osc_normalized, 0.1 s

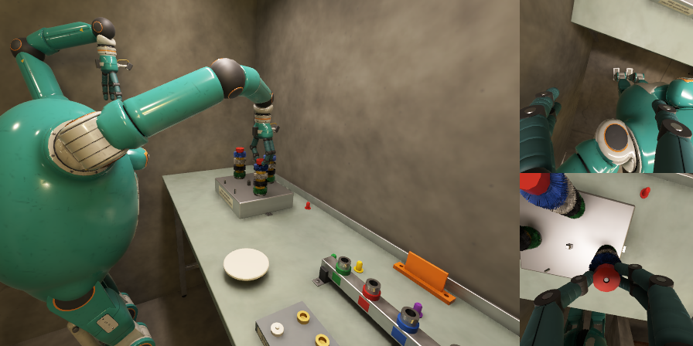R 571 -175 215, 1 0 -100, 2 -100 0, 27, tips 0 -24 145, 12 19 146, -12 22 146. L 190 266 427, 0 0 -100, 0 -100 0, 126, tips 0 75 145, 12 -74 147, -12 -74 147. Base. Camera -78 -863 489, 65 69 -33, 74 -67 3

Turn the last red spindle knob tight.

[-0.004, 0.004, 0.000, 0.000, -0.001, -0.301, 0.82, 0.000, 0.000, 0.000, 0.000, 0.000, 0.000, 0.000, 0.000, 0.000, 0.000, 0.000, 0.000, 0.000, 0.000, 0.000, -1.00, 0.000, 0.000, 0.000, 0.000, 0.000, 0.000, 0.000, 0.000, 0.000, 0.000, 0.000, 0.000]
